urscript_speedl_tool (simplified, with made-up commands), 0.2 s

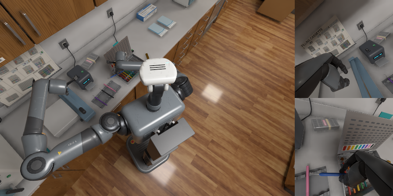R -207 1021 732, -8 91 -40, -18 38 91, 0, tips 16 35 123, 24 55 125, 6 45 64, -14 43 56. L -472 808 424, 0 100 0, 84 0 -55, 5, tips 16 -31 123, 25 -61 125, 6 -44 75, -13 -40 67. Base. Camera 1121, 4 90 44, 100 -4 0

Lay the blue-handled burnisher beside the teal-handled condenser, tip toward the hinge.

right: speedl(in_tool([-0.104, 0.071, -0.026, -0.21, 0.41, 1.00]), a=5)
right: rq_move(255)
right: set_thumb([0.000, 0.000, 0.000])
right: set_index([0.000, 0.000, 0.000])
right: set_middle([0.000, 0.000, 0.000])
right: set_ring([0.000, 0.000, 0.000])
left: speedl(in_tool([0.000, 0.000, 0.000, 0.00, 0.00, 0.00]), a=5)
left: rq_move(243)
left: set_thumb([0.000, 0.000, 0.000])
left: set_index([0.000, 0.000, 0.000])
left: set_middle([0.000, 0.000, 0.000])
left: set_ring([0.000, 0.000, 0.000])
set_base([0.000, 0.000, 0.00])
